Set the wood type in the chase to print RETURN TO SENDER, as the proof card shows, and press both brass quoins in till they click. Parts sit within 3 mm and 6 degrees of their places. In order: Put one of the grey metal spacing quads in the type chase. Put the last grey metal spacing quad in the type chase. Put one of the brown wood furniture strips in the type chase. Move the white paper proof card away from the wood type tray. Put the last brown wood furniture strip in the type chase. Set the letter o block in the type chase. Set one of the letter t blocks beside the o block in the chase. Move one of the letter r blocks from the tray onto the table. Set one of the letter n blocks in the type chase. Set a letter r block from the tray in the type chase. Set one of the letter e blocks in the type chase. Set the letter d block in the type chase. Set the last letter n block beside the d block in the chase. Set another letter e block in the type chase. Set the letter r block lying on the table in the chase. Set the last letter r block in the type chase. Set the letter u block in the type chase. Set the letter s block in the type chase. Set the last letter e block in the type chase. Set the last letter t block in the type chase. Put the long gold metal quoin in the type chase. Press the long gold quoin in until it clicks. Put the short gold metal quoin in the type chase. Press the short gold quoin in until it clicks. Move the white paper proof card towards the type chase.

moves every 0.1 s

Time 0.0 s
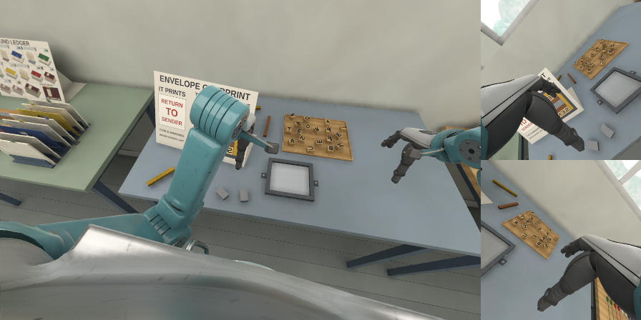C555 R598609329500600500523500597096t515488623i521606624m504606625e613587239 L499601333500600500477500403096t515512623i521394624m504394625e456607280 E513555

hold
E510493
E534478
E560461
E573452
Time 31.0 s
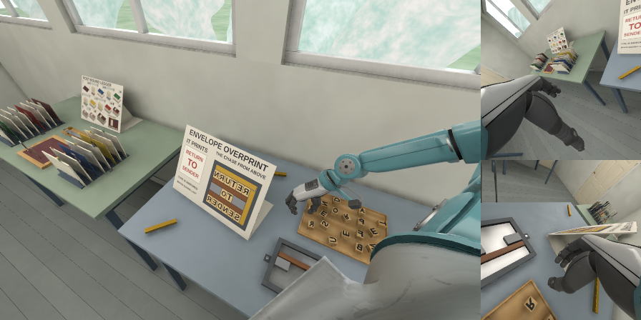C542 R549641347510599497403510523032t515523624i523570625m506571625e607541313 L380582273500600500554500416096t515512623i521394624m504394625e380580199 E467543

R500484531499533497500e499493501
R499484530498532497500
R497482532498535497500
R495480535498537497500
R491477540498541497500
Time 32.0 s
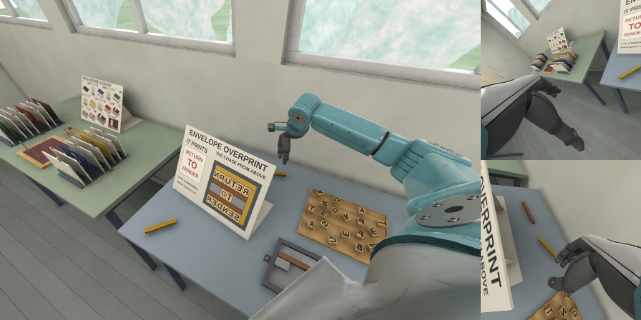C542 R533616386496596473510527596032t515523624i523570625m506571625e590570323 L380582273500600500554500416096t515512623i521394624m504394625e380580199 E467543

R449471530494533500500
R445472525494528501500
R442473520494522502500
R440475518495518502500
R442479516496513502500
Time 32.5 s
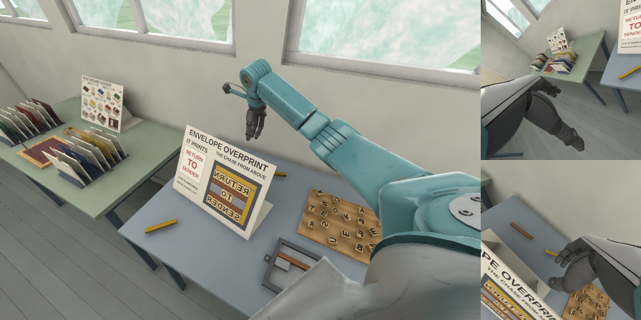C542 R506603397481593468547537580032t515523624i523570625m506571625e550569339 L380582273500600500554500416096t515512623i521394624m504394625e380580199 E467543

R445483513496509502500
R457489509497506502500
R471495506
R485500503500501500500
hold
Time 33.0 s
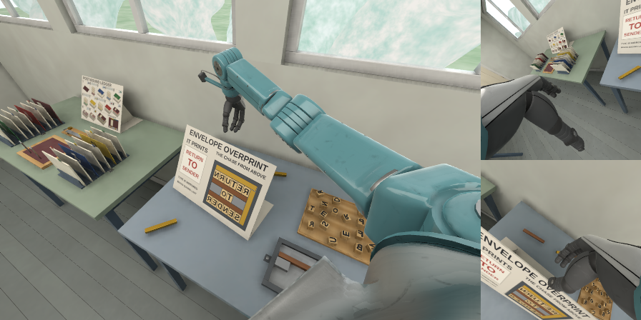C542 R487598401475591466554542573032t515523624i523570625m506571625e527556340 L380582273500600500554500416096t515512623i521394624m504394625e380580199 E467543

hold
hold
R496512495500500501500
R492524490t500503500i500499500m500498500
R490530487t500505500i500497500m500496500
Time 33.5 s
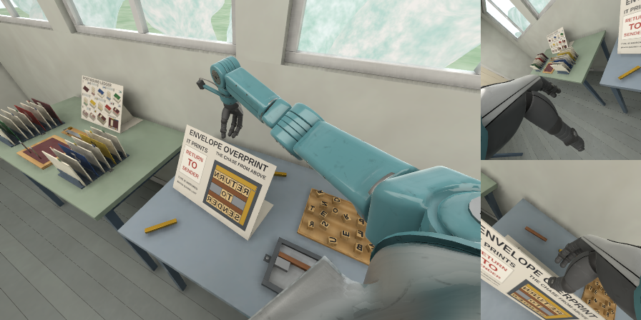C542 R485605399475591466554542573030t515524624i523569625m506570625e527560339 L380582273500600500554500416096t515512623i521394624m504394625e380580199 E467543

R490527487
R492523489t500504500i500497500m500496500
R495517492t500504500i500497500m500496500
R497509496i500497500m500496500
Ri500497500
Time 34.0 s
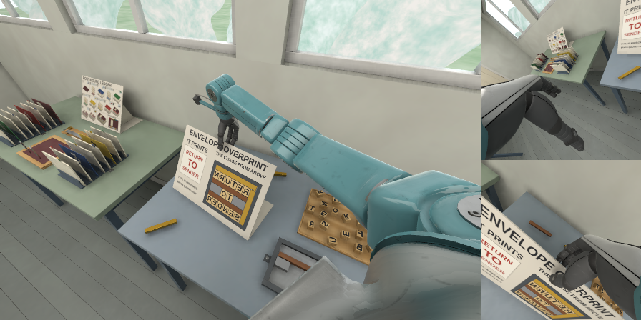C542 R482613395475591466554542573018t515530624i523565625m506564625e528567337 L380582273500600500554500416096t515512623i521394624m504394625e380580199 E467543

Rt500503499i500499500
Rt501511497i500496499m500496498
Rt500503500i500497500m500496500
hold
Rt499499502i500498501m500498501
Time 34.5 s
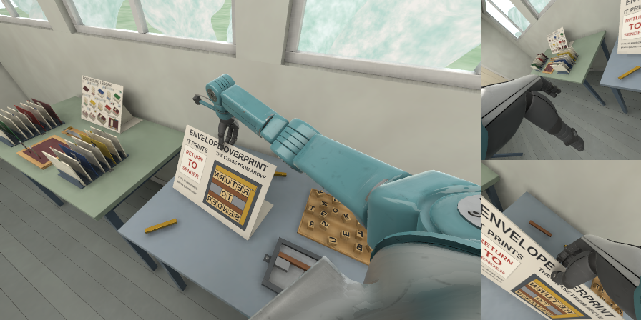C542 R482613395475591466554542573010t515535624i523561625m506559625e528567337 L380582273500600500554500416096t515512623i521394624m504394625e380580199 E467543

Ri500497501m500496501
Rt500503500i500496500m500496500
Rt500505500i500494500m500495500
Rt500505500i500494500m500495500
Rt500504500i500495500m500500499
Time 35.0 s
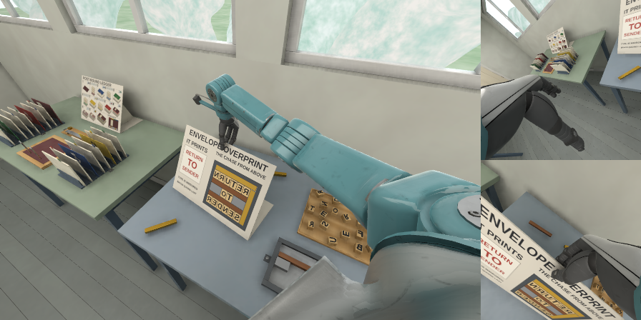C542 R482613395475591466554542573001t515539625i524555626m506554626e528567337 L380582273500600500554500416096t515512623i521394624m504394625e380580199 E467543

R500500499t500503499i500497499m500498499
Rt502516493i498492496m499492495
Rt503528486i497486493m499485492
Rt504533482i496483492m499483491
hold
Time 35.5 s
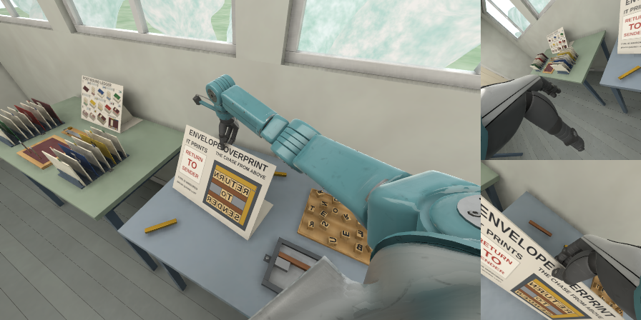C542 R482613394475591466554542573000t516541624i527552625m506553625e528568337 L380582273500600500554500416096t515512623i521394624m504394625e380580199 E467543

hold
R497497497502499499500
R494494492503499497500
R490490486506500496500e504505499
R486488481508500495500
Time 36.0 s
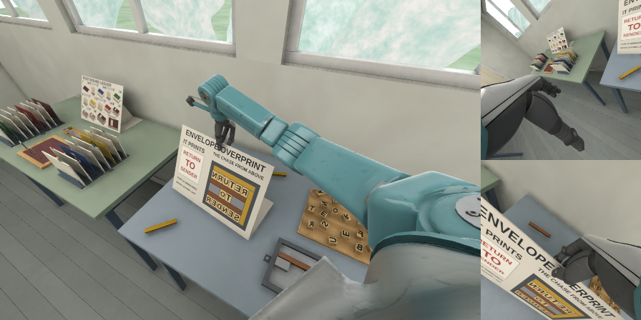C542 R479611390479594472556535576000t516541624i528552625m504553625e528569336 L380582273500600500554500416096t515512623i521394624m504394625e380580199 E467543

R483486476510500493500
R481484475510500493500i491484492
R487480483506500495500
R495476494
R500474500
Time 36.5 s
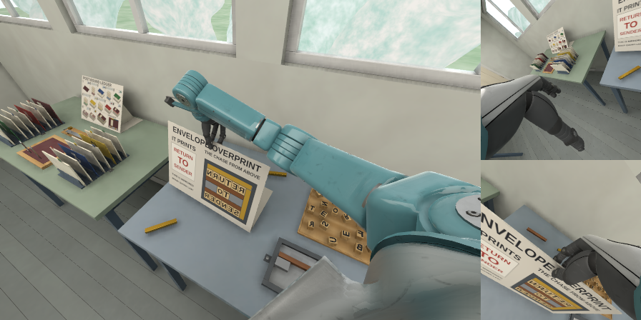C542 R473601383487598483558521579000t516540624i528551624m504553625e526570335 L380582273500600500554500416096t515512623i521394624m504394625e380580199 E467543

R501476500e500484506
R500485499t505534482i491484492m501484490e502488505
R500494500
hold
hold
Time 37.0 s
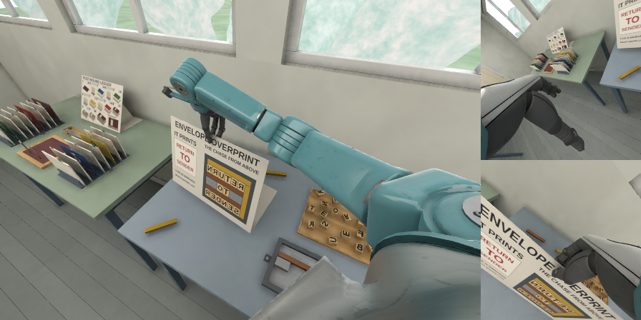C542 R473596383487598483558522579000t516541624i524553625m505553625e526565337 L380582273500600500554500416096t515512623i521394624m504394625e380580199 E467543

R502497499e505496502
R505495497500501500500e511491505
R511494496500503500500e519488507
R518495494500504500500e526486509
R526495491500505500500e533483510
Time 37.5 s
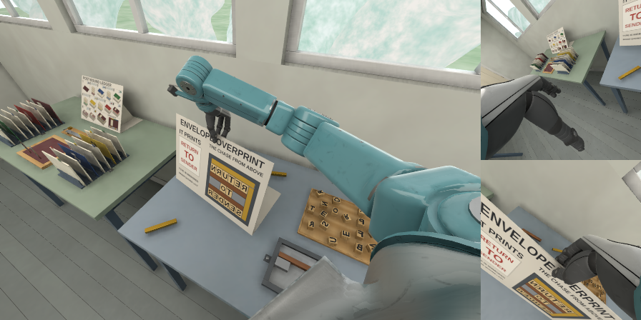C542 R479594381486598484561521576000t516541624i524553625m505553625e533561340 L380582273500600500554500416096t515512623i521394624m504394625e380580198 E467543

R532495489499507500500e538483508
R538495486499508500500e541482506
R542495484499509500500e544483503
R544495484499510500500e546485499
R545496484499510500500e544486496
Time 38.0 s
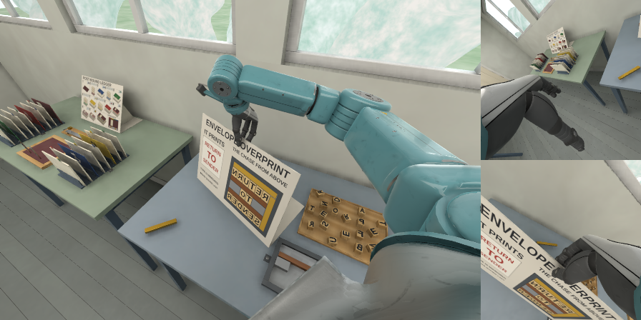C542 R499592373484598486572521566000t516541624i524553625m505553625e555553342 L380582273500600500554500416096t515512623i521394624m504394625e380581198 E467543

R545496484499510500500e543487493
R545496483499510500500t504533482i495481490m500485491e543488490
R545497483499510499500e540490488
R545497484499510499500e540491485
R545497484499510500500i497482491e540489482
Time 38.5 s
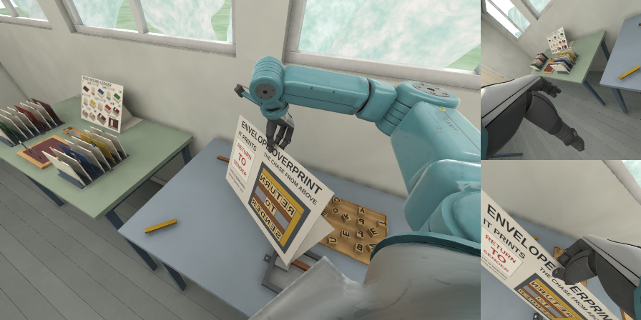C542 R523591364481598489583522551000t515541624i522553625m504552625e577547337 L380582273500600500554500416096t515512623i521394624m504394625e380581198 E467543

R545497484500510500500e540489479
R545498483500510499500
R545498484499510499500i495481490m501485491
R545498484499510500500
R545499483499510500500
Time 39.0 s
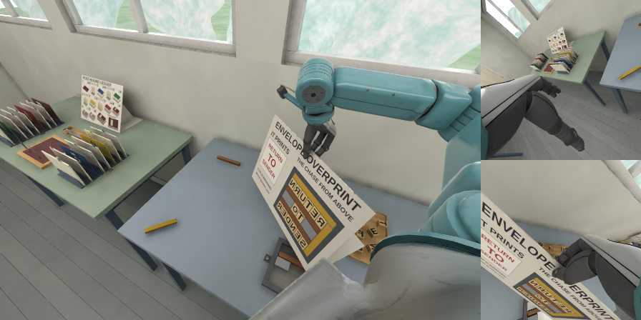C542 R547591356479598492591522535000t515541624i523553625m505552625e598543323 L380581273500600500554500416096t515512623i521394624m504394625e380580199 E467543

R544499483500510500500
R544498484500510500500t504533482i497482491m499486492
R544498484499510499500
R544499483499510499500m498487493
R544500483500510500500i498483492m496490495
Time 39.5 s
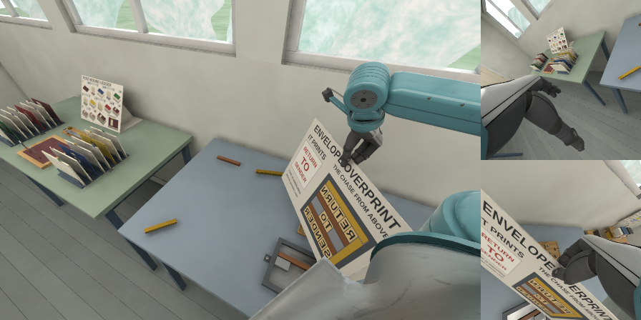C542 R570591347479598496596522518000t515541624i521553625m509552625e613541304 L380581273500600500554500416096t515512623i521394624m504394625e380580199 E467543

R545500483500509500500e519484455
R545500483500509500500i497482491m497488493e513476457
R544499484500510499500i493482490m499485491e510474458
R544498484500510499500
R545499484500510500500i497485492
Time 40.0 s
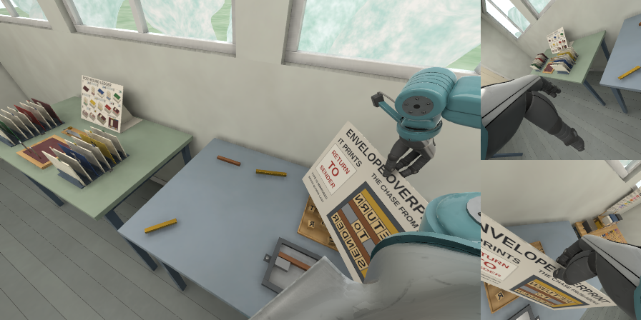C542 R594591339478598500598522501000t513541624i522552624m504554625e620531281 L380582273500600500554500416096t515512623i521394624m504394625e380580199 E467543

R545500484500510500500i498485493m500482490
R544500483500510500500
R544500483500510500500i497483492
R544501483500510500500e499499473
R544501484500510499500e499500477
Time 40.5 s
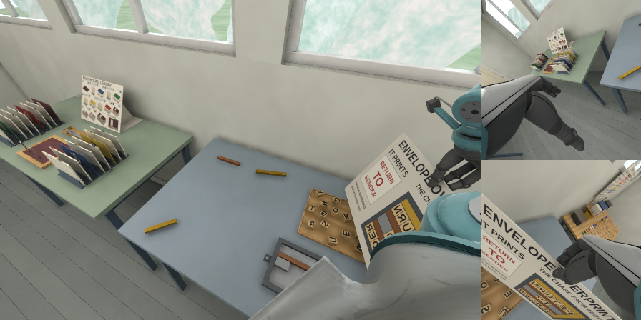C542 R617592330478597504596522483000t514541624i522553625m505553625e620527264 L380581273500600500554500416096t515512623i521394624m504394625e380580199 E467543

R544501484500510499500e498499481
R544501483500510499500e498499482
R544502483500510500500
R544502484500510500500
R542503484500509500500
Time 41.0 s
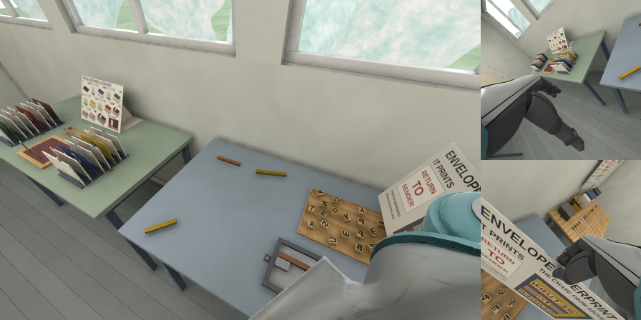C542 R641593322479598507591522466000t514541624i522553625m505553625e619527256 L380582273500600500554500416096t515512623i521394624m504394625e380581199 E467543

R538503485500508499500
R533503487500508499500
R527503490500506499500
R521503493500505499500
R514503495
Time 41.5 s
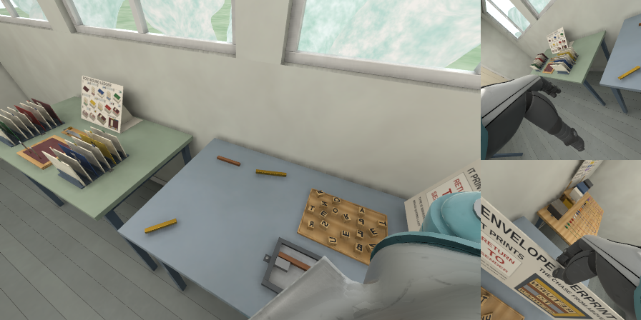C542 R656596316481598510587521455000t514541624i522553625m505553625e619528255 L380582273500600500554500416096t515512623i521394624m504394625e380580199 E467543

R508503497500502500500
hold
hold
hold
R500506500
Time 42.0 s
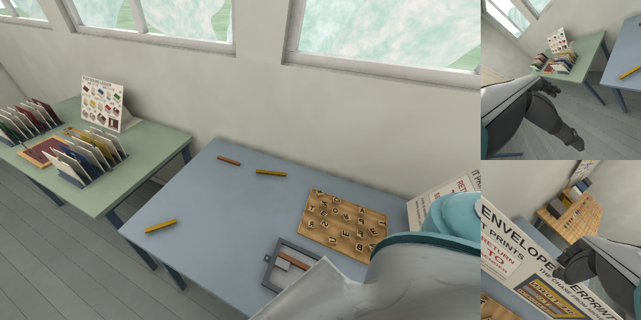C542 R657597316481598510586522454000t514541624i522553625m505553625e620529255 L380582273500600500554500416096t515512623i521394624m504394625e380580199 E467543

R500513499
R500517499
R500518500
R499517500e502511502
R501514499501500500500e501510499
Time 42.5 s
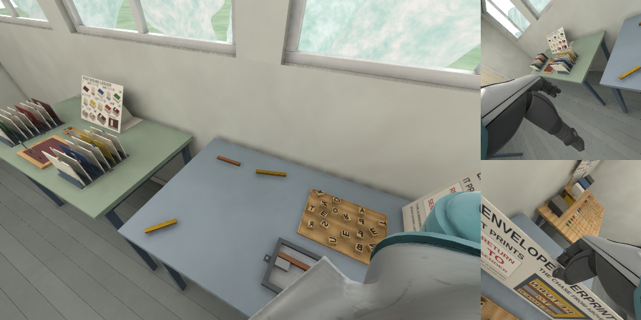C542 R657606316481598510586522454000t514541624i522553625m505553625e620533256 L380582273500600500554500416096t515512623i521394624m504394625e380580198 E467543

R510511495503500504500
R519509490504500507500
R523510487505500509500
R522511487505500509500
R520511489504500509500
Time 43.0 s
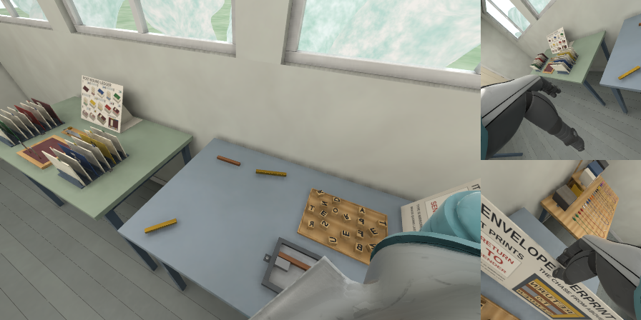C542 R667611311468593517582537457000t514541624i522553625m505553625e621538254 L380581273500600500554500416096t515512623i521394624m504394625e379580199 E467543

R516511491504500507500t504525488i498486494m500488494
R509507496502500504500t501509497i499495498m500496498
R503503499t500499500i500501500m500501500
Rt500499500i499501500m500501500
Rt500499500i499502500m500501500
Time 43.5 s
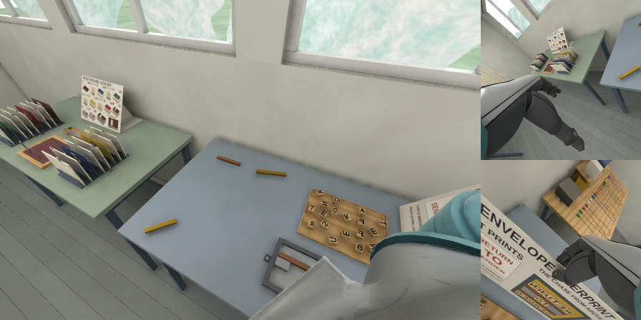C542 R670613309463591520580542457001t514539624i523555626m505555626e621542255 L380581273500600500554500416096t515512623i521394624m504394625e380580199 E467543

Rt500498500i499502500m500502500
Rt500494500i500506500m500506500
Rt501488500i501512499m500513499
Rt501487500i501516499m501517498
Rt501490500i501511500m501511500
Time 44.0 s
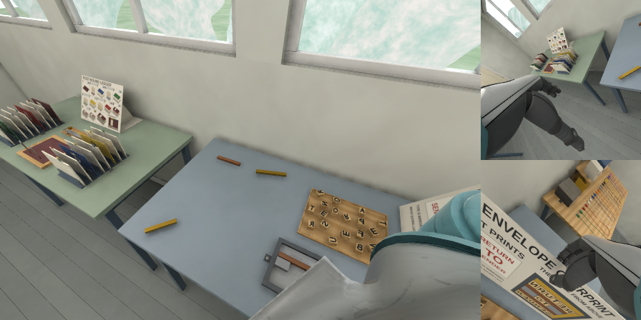C542 R670613309463591520580542457028t515527624i523569625m505570624e621542255 L380581273500600500554500416096t515512623i521394624m504394625e380580199 E467543

Ri501504500m501503500
Ri501499501m501499501
hold
R503495498
R506489497
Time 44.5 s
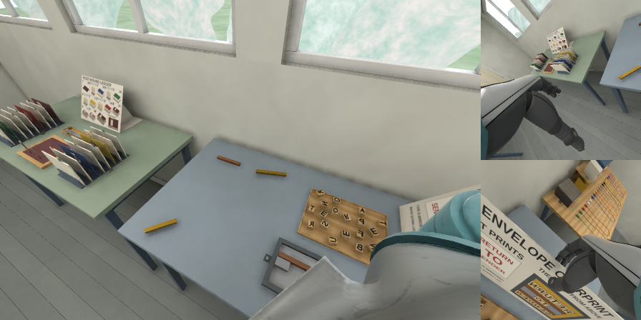C542 R670612309463591519580542458032t515524624i524570626m507571625e621542255 L380581273500600500554500416096t515512623i521394624m504394625e380580199 E467543

R511479494
R514471493
R516468491
R515471492
R509482495
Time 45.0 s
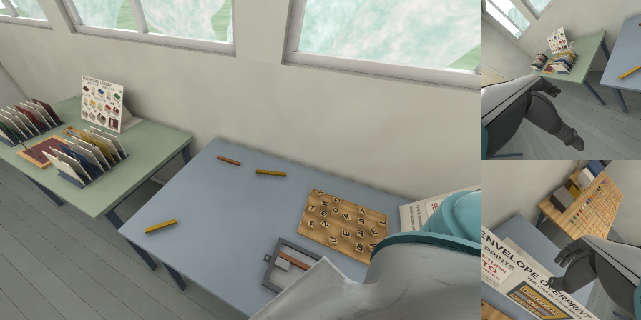C542 R678597305463591520580542457032t515523624i524570626m507571625e621536257 L380581273500600500554500416096t515512623i521394624m504394625e380580199 E467543

R503494499
hold
hold
hold
R500491500
R500483500
